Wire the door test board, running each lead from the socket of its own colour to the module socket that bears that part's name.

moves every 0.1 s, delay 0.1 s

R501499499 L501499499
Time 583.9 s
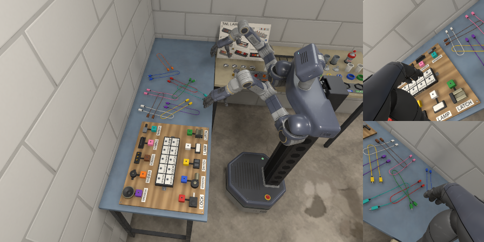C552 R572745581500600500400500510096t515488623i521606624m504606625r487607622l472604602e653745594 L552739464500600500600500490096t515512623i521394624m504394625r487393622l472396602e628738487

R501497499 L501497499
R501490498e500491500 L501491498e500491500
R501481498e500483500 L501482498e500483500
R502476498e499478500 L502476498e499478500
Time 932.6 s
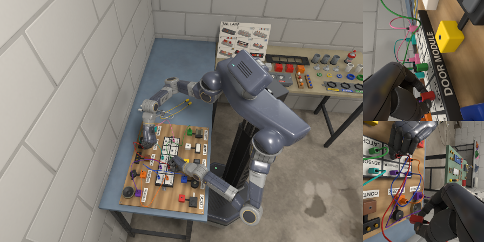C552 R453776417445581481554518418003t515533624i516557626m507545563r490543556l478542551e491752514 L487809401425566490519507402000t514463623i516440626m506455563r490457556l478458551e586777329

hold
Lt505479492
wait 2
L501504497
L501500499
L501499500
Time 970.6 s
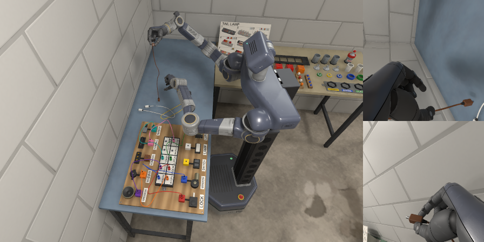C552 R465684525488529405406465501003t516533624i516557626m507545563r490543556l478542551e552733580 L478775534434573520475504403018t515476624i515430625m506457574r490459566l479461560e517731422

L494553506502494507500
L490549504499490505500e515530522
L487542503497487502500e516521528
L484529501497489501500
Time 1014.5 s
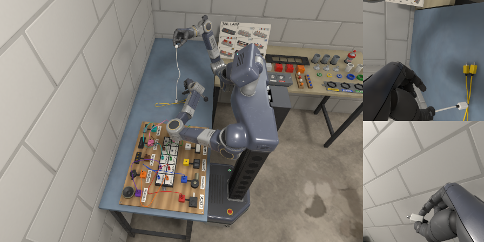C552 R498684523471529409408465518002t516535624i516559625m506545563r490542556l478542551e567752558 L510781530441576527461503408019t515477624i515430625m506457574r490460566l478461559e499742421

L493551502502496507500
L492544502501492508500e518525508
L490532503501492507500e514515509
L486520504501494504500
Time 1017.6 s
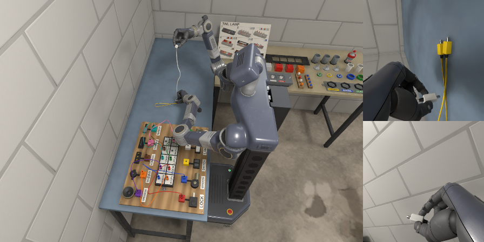C552 R498684523471529409408465518002t516535624i516559625m506545563r490542556l478542551e567752558 L497807533429567521471500404002t515466624i516442625m506457572r490460564l479461558e507757423

Lm500500497r500500497l500500498
Lm500500497r500500497l500500498
hold
R500502497501499502500 L501496495m500500497r500499497l500499498
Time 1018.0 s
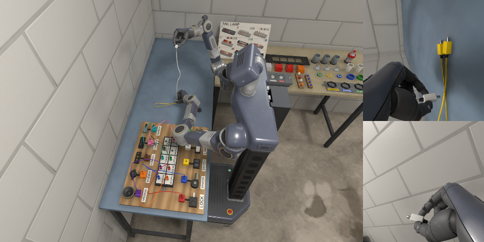C552 R498684523471529409408465518002t516535624i516559625m506545563r490542556l478542551e567752558 L497807533429567521471500404001t515465624i516442625m507456569r490460561l479461555e507757423

R499506494505497504500 L501489489499500500500
R497512489510493506500 L500479481498500500500m500500497r500499497l500499498
R495520484515490509500 L499468471497500501500
R493526480519488512500 L500460464496500501500m500499497r499499498l500499498e479482476
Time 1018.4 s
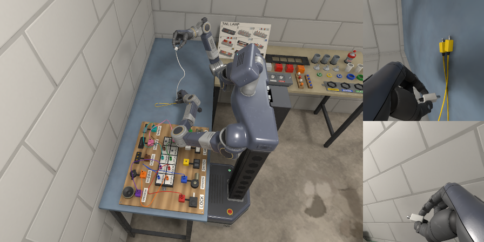C552 R498688521474535410409459510002t516535624i516559625m506545563r490542556l478542551e564753557 L497802529429567520471499404001t515465624i516442625m507456566r490459558l479460553e504756419

R493529478521487513500 L500456461496500501500e479478476
R493530478522486514500 L500456459496500501500e481477475
R494530479522486514500 L500457458496500501500
R494531478522486514500 L500459455496499500500
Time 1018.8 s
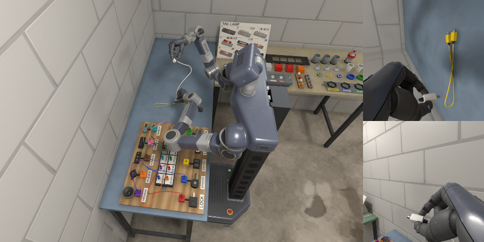C552 R494702512482557420420444478002t516535624i516559625m506545563r490542556l478542551e557757554 L496784512428567517471493405002t515465624i516442625m507455563r490458556l478459551e495747408

R493534476522485513500e487505493 L499463452496499499500
R492538474522485512500e489505493 L498466450496499498500
R493541473522485511500e489507492 L497469448497499497500
R493543473522485511500e489507491 L497474445
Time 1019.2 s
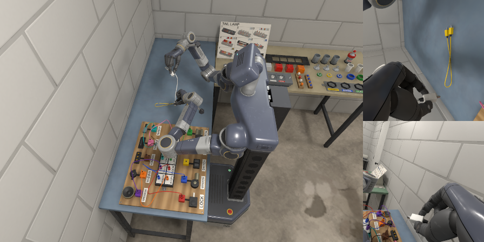C552 R491718503485578439441443442002t516535624i516559625m506545563r490542556l478542551e551760550 L496768492428569513471488405002t515465624i516442625m507455563r490458556l478459551e489740393

R493543473522485511500e489507491 L496481444500500498500
R494543473522485512500e490506491 L495489442503502499500
R494542473522485513500e491506491 L494497440505503500500
R494540474522485513500e491506491 L493502441506503500500
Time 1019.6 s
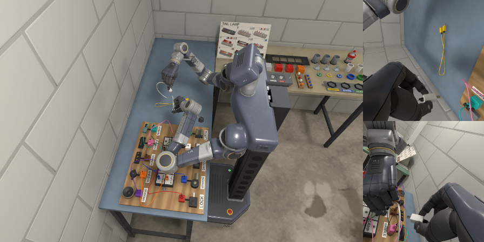C552 R487739493482591464467460415002t516535624i516559625m506545563r490542556l478542551e546763546 L493760468430570515470490405002t515465624i516442625m507455563r490458556l478459551e491739367

R495539476521486514500e494507491 L493504443506503501500e554518422
R496538477520486515500e496508492 L494504453506502501500e556513437
R496538478520486515500e496508492 L496502468504501500500
R496538480520486514500e497507492 L498501482502501500500
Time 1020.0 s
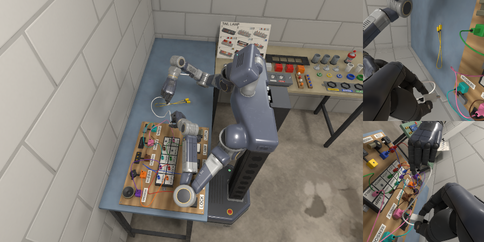C552 R483757482467594489494486401002t516535624i516559625m506545563r490542556l478542551e544766542 L490761444430568525465499406002t515465624i516442625m507455563r490458556l478459551e512746334

R496537481519487514500e498507492
R497530484516489512500 L500500499
R498521488511492508500
R499511494506495505500
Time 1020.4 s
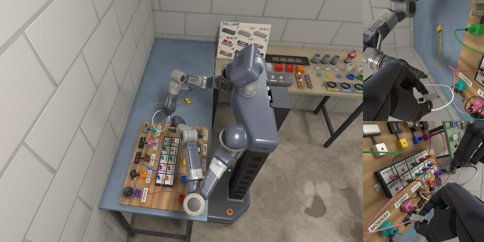C552 R481773475449586507513516402002t516535624i516559625m506545563r490542556l478542551e542769539 L490761439431567527464501407002t515465624i516442625m507455563r490458556l478459551e520747329

R501504498
hold
hold
R501499500
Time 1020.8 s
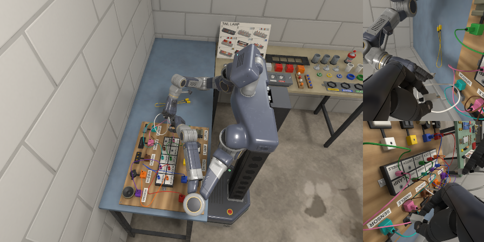C552 R480776473445583509517522404002t516535624i516559625m506545563r490542556l478542551e542770538 L490761439431567526465500406002t515465624i516442625m507455563r490458556l478459551e519747329

hold
hold
R501499501 L501501501
hold
hold
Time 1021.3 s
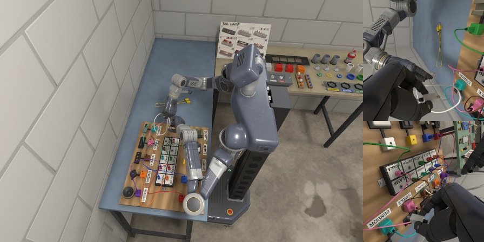C552 R480775473445583509517521404002t516535624i516559625m506545563r490542556l478542551e542770538 L489762439431567526465500406002t515465624i516442625m507455563r490458556l478459551e519747329

hold
hold
B498497504
B492487516
L502499501 B483473531
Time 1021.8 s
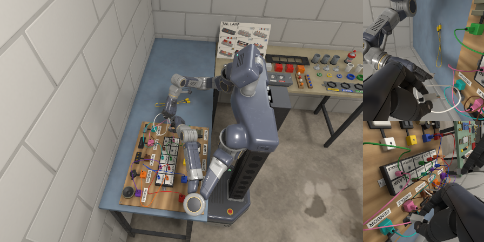C552 R480776473445583509518522404002t516535624i516559625m506545563r490542556l478542551e542770538 L490762439431567526466501406002t515465624i516442625m507455563r490458556l478459551e520747329

R505499504 B477461543
B474456549
B475458548
B479465540
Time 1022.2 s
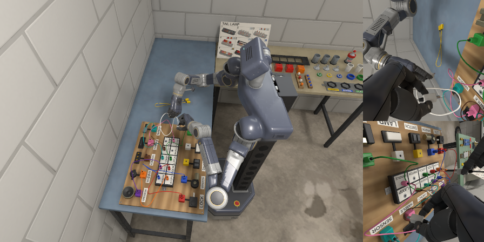C552 R489775475444583501530521407002t516535624i516559625m506545563r490542556l478542551e541770547 L503761443427567516478500402002t515465624i516442625m507455563r490458556l478459551e543747336

B486477527
B495491512
hold
hold
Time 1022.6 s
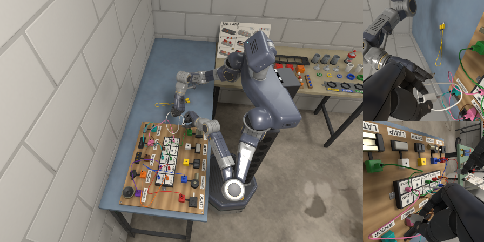C552 R492775476444583497537521409002t516535624i516559625m506545563r490542556l478542551e539770552 L508761445427567511485500401002t515465624i516442625m507455563r490458556l478459551e561747342

hold
hold
hold
hold
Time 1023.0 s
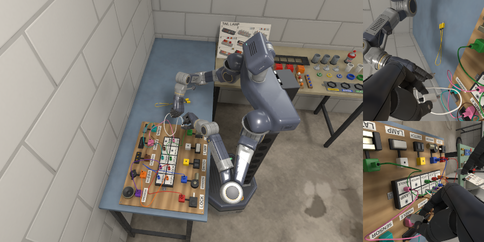C552 R491775475444583497537522409002t516535624i516559625m506545563r490542556l478542551e539770552 L508762444427567511485500401002t515465624i516442625m507455563r490458556l478459551e560747342

hold
hold
hold
hold
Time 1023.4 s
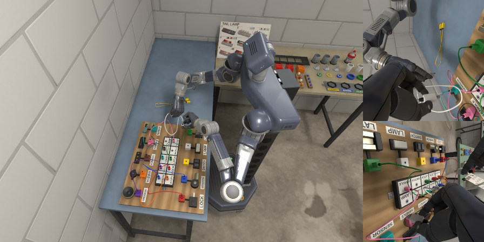C552 R491776475444583497537521409002t516535624i516559625m506545563r490542556l478542551e539770552 L507762444427567511485500401002t515465624i516442625m507455563r490458556l478459551e560747342

hold
hold
hold
hold
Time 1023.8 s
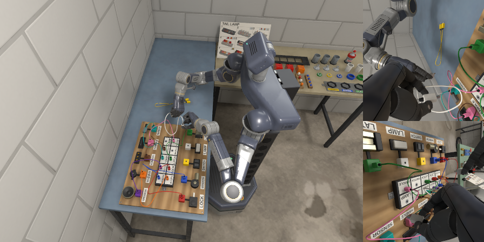C552 R491776475444583497537521409002t516535624i516559625m506545563r490542556l478542551e539770552 L508761444427567511485500401002t515465624i516442625m507455563r490458556l478459551e560747342

hold
hold
hold
hold
L504508499501500500500
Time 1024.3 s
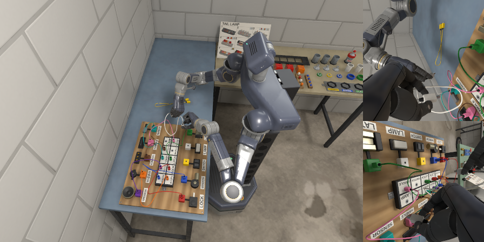C552 R491776475444583497537521409002t516535624i516559625m506545563r490542556l478542551e539770552 L508762444427567511485500401002t515465624i516442625m507455563r490458556l478459551e560747342

L507518497502501499500
L512532494504501498500
L516543492505502498500
L517546493505502498500
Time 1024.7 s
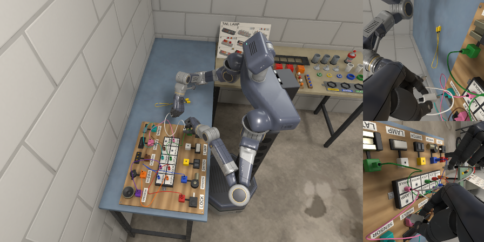C552 R491776475444583497537521409002t516535624i516559625m506545563r490542556l478542551e539770552 L511773442428568515484505401002t515465624i516442625m507455563r490458556l478459551e570754341

L515545495504501498500
L509542500502500499500
Rt501512496r500501500 L504538503
L502533504499499499500
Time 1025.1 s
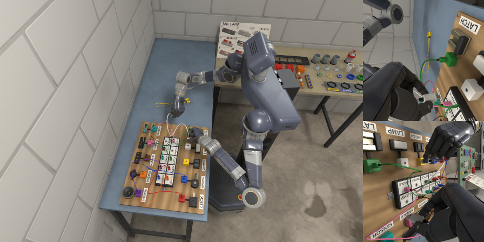C552 R491775475444583497537521409002t516535624i516559625m506545563r490542556l478542551e539770552 L516792441429568519483510402002t515465624i516442625m507455563r490458556l478459551e587760341

L502529504
L502521504499499500500
L502513503
L501506501
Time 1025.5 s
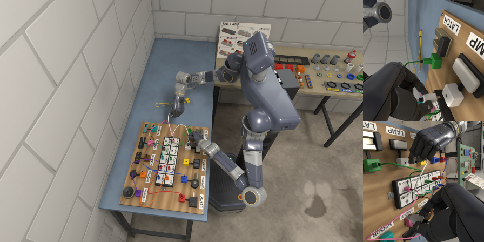C552 R491776475444583497537521409002t516535624i516559625m506545563r490543556l478542551e539770552 L516803443429569517485509402002t515465624i516442625m507455563r490458556l478459551e590765345

hold
hold
hold
L501501500
L501503500
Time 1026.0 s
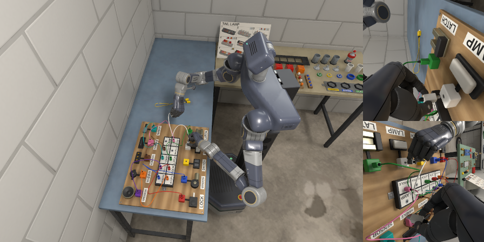C552 R491776475444583497537521409002t516535624i516559625m506545563r490543556l478542551e539770552 L516804443429569517485509402002t515465624i516442625m507455563r490458556l478459551e590765345

L501503500
L501503500
L501503501
L501504501
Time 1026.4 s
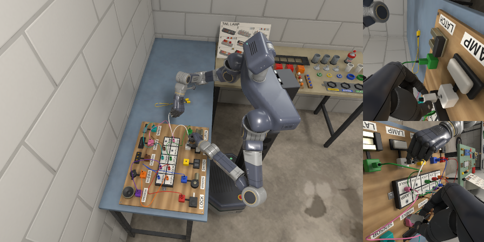C552 R491776475444583497537521409002t516535624i516559625m506545563r490543556l478542551e539770552 L516806442429569517485509402002t515465624i516442625m507455563r490458556l478459551e590765345

L501504500
L501504500
L501504500
hold
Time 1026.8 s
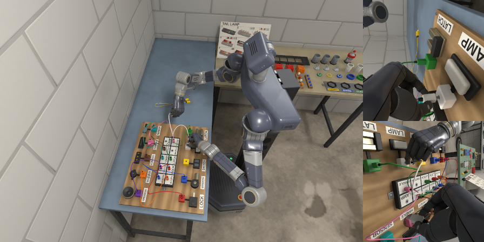C552 R491775475444583497537521409002t516535624i516559625m506545563r490543556l478542551e539770552 L516807443429568517485509402002t514465624i516441625m507455563r490458556l478459551e590766345

hold
L500504497t503484495i502516494r500499500
L500506495t504476490i504524489
L500508494t505473489i505527487
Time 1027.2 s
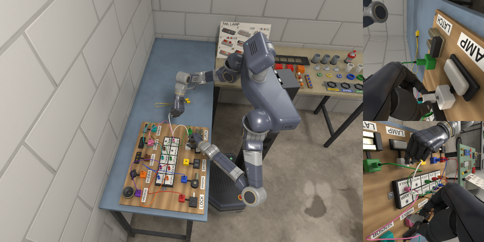C552 R491776475444583497537521409002t516535624i516559625m506545563r490543556l478542551e539770552 L516808443429568517485509402001t513465624i516441625m507455563r490458556l478459551e589765345

L500509493
L499508493t505474489
L499509493i505529487
hold
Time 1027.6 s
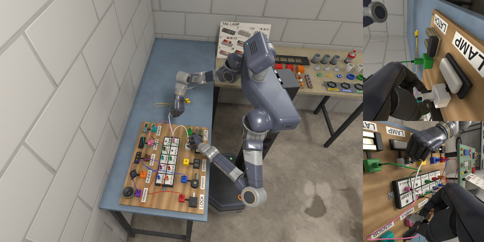C552 R491775476444583497536521409002t516535624i516559625m506545563r490543556l478542551e539770552 L516809442429568518484510402000t513462623i516440626m507455563r490457556l478459551e588762343

hold
hold
L499504497
L500500499
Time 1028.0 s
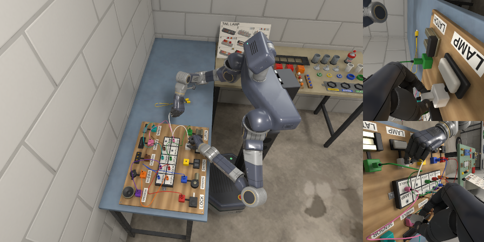C552 R491776476444583497536521409002t516535624i516559625m506545563r490543556l478542551e539770552 L516810441429568519484510402000t512461623i515439626m507455563r490457556l478459551e588762343

L501499500
L501498501t505475489i506531486
L501498501
L501498500
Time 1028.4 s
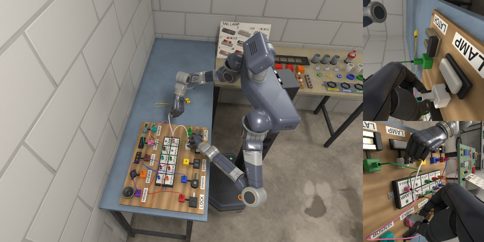C552 R491776475444583497537521409002t516535624i516559625m506545563r490543556l478542551e539770552 L516809442429569517485509402000t513462623i515440626m507455563r490457556l478459551e589764344

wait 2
Lt504476490i505528487m500500501
Lt503489496i502515494m500501505r500501502l500501501
Lt502504500i500499499m500501510r500502505l501502506
Lt501510501i499494500m500500507r500502509l501502505
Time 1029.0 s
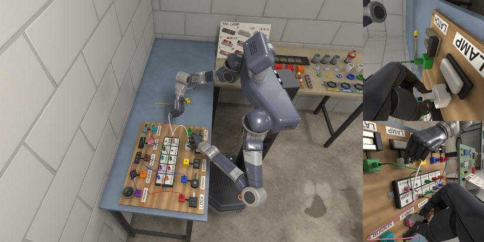C552 R491775475444583497537521409002t516535624i516559625m506545563r490543556l478542551e539770552 L516809442429569517485509402000t514463624i516440626m507456564r490458556l478459551e589764344

Lt501510501i499493500m500500503
Lt500508501i499494500m499500502l500500502
Lt500503500i500498500m499500502r500500502l500500502
hold
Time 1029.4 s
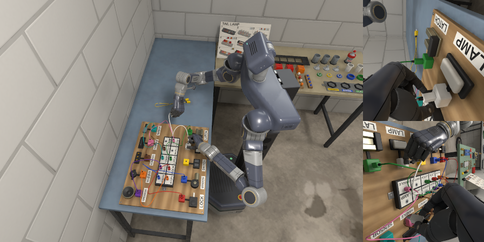C552 R491775475444583497537521409002t516535624i516559625m506545563r490543556l478542551e539770552 L516809442429569517485509402013t515473624i515434626m507456571r490460565l479461557e589764344

Lt500499500m500500502l500500502
hold
hold
Ll501500501
hold
L501499501
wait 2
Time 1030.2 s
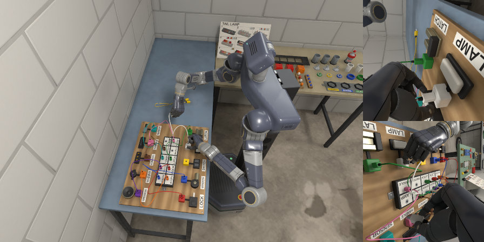C552 R491776475444583497537521409002t516535624i516559625m506545563r490543556l478542551e539770552 L516809442429569517485509402013t515473625i515433626m506457574r490460566l479461560e589764344

hold
L507497499
L513493498
L520485496
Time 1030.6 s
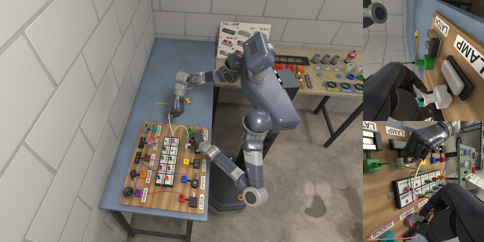C552 R491776475444583497537521409002t516535624i516559625m506545563r490543556l478542551e539770552 L518808441429569517485509402013t515473625i515433626m506457574r490460566l479461560e590764344

L523475494499499500500e526492497
L513467492497497499500e521499502
R502498500 L497464490495495498500e503508506
R502494498500502503500 L476466489492492498500e476520511
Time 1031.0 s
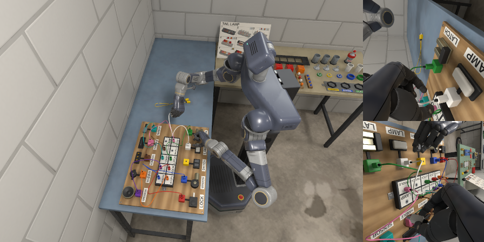C552 R492775475444583497537521409002t516535624i516559625m506545563r490543556l478542551e539770552 L524796438429570513488506401013t515473625i515433626m506457574r490460566l479461560e600762343

R503489495499505507500 L460471488490490498500e451524514
R506481490498508511500 L453476487489491496500
R510473486498511515500 L451479487488493495500
R510472483499512517500 L449480486487496494500
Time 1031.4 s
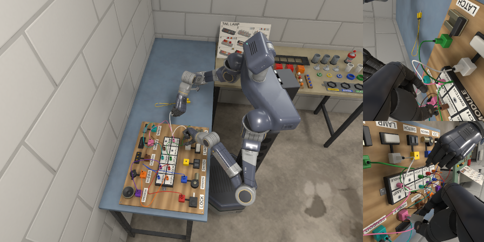C552 R493769472434575502525524406002t516535624i516559625m506545563r490543556l478542551e538769551 L507784432433574493500491400013t515473625i515433626m506457574r490460566l479461560e581768348

R510477480498512517500 L445481485487500492500
R506492478497510514500 L441480484490504493500
R499514477497505509500 L441480484495508495500
R492532477496499504500 L444481483501511498500
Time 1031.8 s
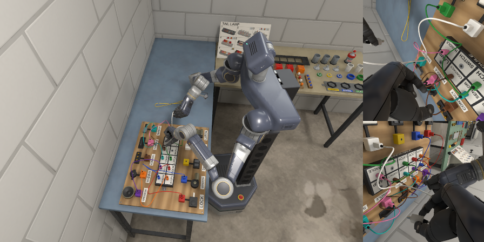C552 R495762463420559511504524403002t515535624i516559625m506545563r490543556l478542551e530767544 L482776424441579482496474403013t515473625i515433626m506457574r490460566l479461560e552754350

R484542479494493499500 L447483482506512501500e483488508
R479545483492490497500e532519512 L456486484508511502500e486492508
R478544487491489496500e526511513 L469490488506508502500
R481541491492490495500e519507510 L483494493503505501500
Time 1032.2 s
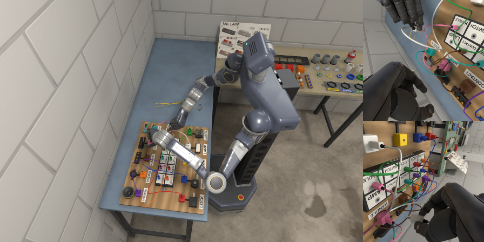C552 R487781454421561498514515402002t515535624i516559625m506545563r490543556l478542551e541777545 L460769418440580498479483404013t515473625i515433626m506457574r490460566l479461560e543747353

R487538496494493496500e515504507 L494497498
R493534500496495497500e512503506
R496531502497497497500
R498526502497498497500
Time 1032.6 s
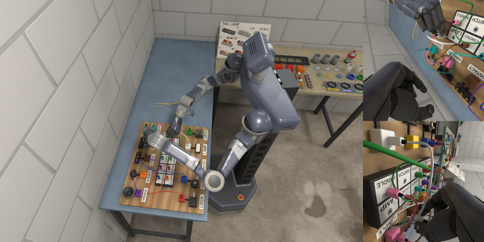C552 R482797451425565485524506403002t515535624i516559625m506545563r490543556l478542551e548779548 L457768417440580502476484404013t515473625i515433626m506457574r490460566l479461560e541746355

R499518501498498498500
R499510501499499499500t501514496
hold
hold
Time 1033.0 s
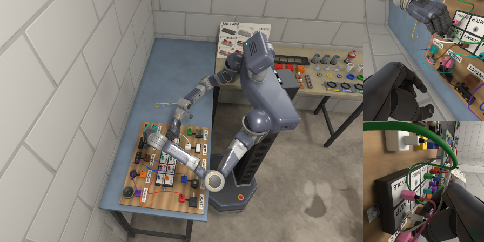C552 R481804451427566482526503404002t515535624i516559625m506545563r490543556l478542551e550780549 L457768417440580501476484404013t515473625i515433626m506457574r490460566l479461560e541746355

hold
hold
R502502500
R503504500
R502504500
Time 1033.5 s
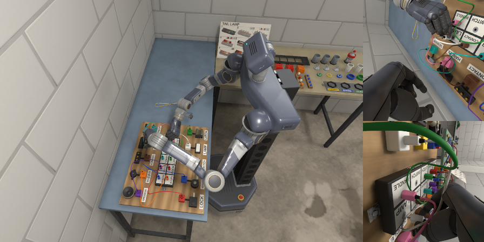C552 R481805451427566482526503404002t515535624i516559625m506545563r490543556l478542551e550780549 L457768417440580501476484404013t515473625i515433626m506457574r490460566l479461560e541746355

R499502500
R496501501
R493500502
R492499502
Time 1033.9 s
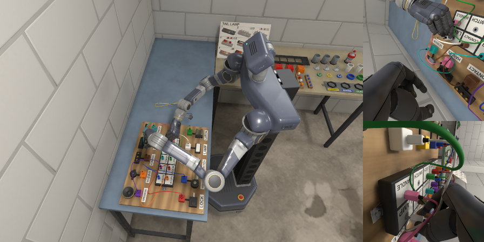C552 R481806451427566482526503404002t515535624i516559625m506545563r490543556l478542551e550780549 L457768417440580501476484404013t515473625i515433626m506457574r490460566l479461560e541746355

R493499502
R496499501500500500500
R501498500
R506498500
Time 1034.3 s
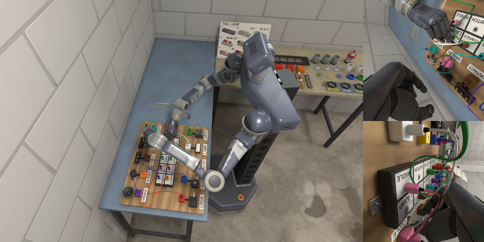C552 R477806452428566482526503404002t515535624i516559625m506545563r490543556l478542551e548778549 L457768417440580501477484404013t515473625i515433626m506457574r490460566l479461560e541746355

R511497499
R512497498
R509497498
R505498499
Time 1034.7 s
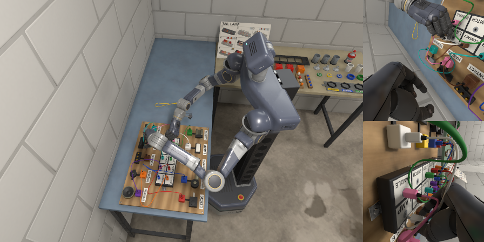C552 R481805451428567482526503404002t515535624i516559625m506545563r490543556l478542551e550779549 L457768417440580501476484404013t515473625i515433626m506457574r490460566l479461560e541746355

hold
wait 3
R501500501
R502500501
hold
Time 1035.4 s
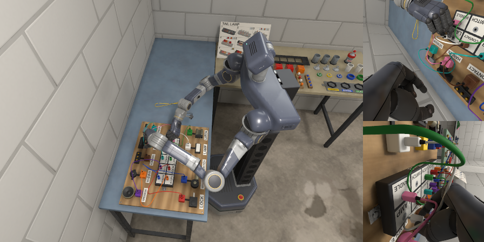C552 R482805451428567482526503404002t515535624i516559625m506545563r490543556l478542551e551780549 L457768417440580501476484404013t515473625i515433626m506457574r490460566l479461560e541746355

hold
hold
R501500500
R500501500
R500502500
